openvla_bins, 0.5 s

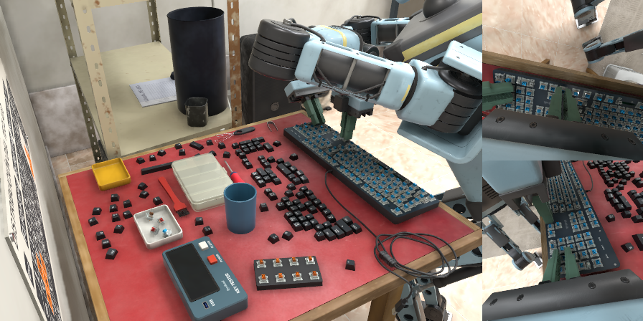R 216 -112 1199, 31 93 -20, -89 22 -39, 10. L 278 -70 1130, -1 85 52, 45 47 -76, 6. Base. Camera 1346, -2 -84 -54

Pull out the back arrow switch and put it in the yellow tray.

128 128 128 128 128 128 23 128 124 126 128 128 128 0 128 128 128
